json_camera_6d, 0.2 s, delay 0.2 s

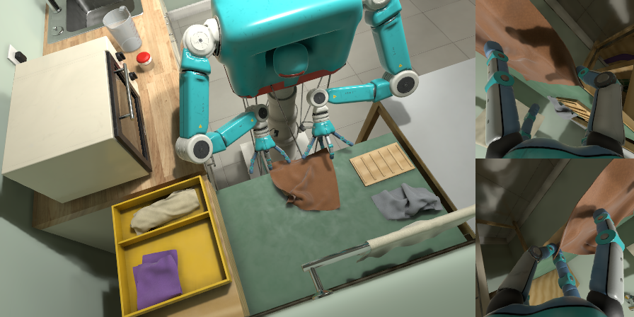R 126 30 1117, 26 92 28, 6 28 -96, 0, tips 0 -5 124, 76 0 122, 0 3 127, -76 0 122. L 342 -21 1088, 24 94 23, -2 -24 97, 82, tips 0 48 123, 90 0 114, 0 -47 123, -95 0 109. Base. Camera 1773, -14 -46 -88
{"right": {"position": [0.126, 0.030, 1.117], "rotation": [0.964, -0.266, -0.021, 0.055, 0.275, -0.960], "gripper": 0.000, "thumb": [0.000, -0.005, 0.124], "index": [0.076, 0.000, 0.122], "middle": [0.000, 0.003, 0.127], "ring": [-0.076, 0.000, 0.122]}, "left": {"position": [0.342, -0.021, 1.088], "rotation": [-0.969, 0.242, 0.040, -0.019, -0.235, 0.972], "gripper": 0.082, "thumb": [0.000, 0.048, 0.123], "index": [0.090, 0.000, 0.114], "middle": [0.000, -0.047, 0.123], "ring": [-0.095, 0.000, 0.109]}, "base": [0.000, 0.000, 0.000]}

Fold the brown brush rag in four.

{"right": {"position": [0.126, 0.030, 1.117], "rotation": [0.964, -0.266, -0.021, 0.055, 0.275, -0.960], "gripper": 0.000, "thumb": [0.000, 0.016, 0.110], "index": [0.076, 0.000, 0.122], "middle": [0.000, -0.031, 0.102], "ring": [-0.076, 0.000, 0.122]}, "left": {"position": [0.341, -0.023, 1.089], "rotation": [-0.969, 0.242, 0.040, -0.019, -0.235, 0.972], "gripper": 0.071, "thumb": [0.000, 0.041, 0.123], "index": [0.096, 0.000, 0.109], "middle": [0.000, -0.041, 0.123], "ring": [-0.096, 0.000, 0.108]}, "base": [0.000, 0.000, 0.000]}
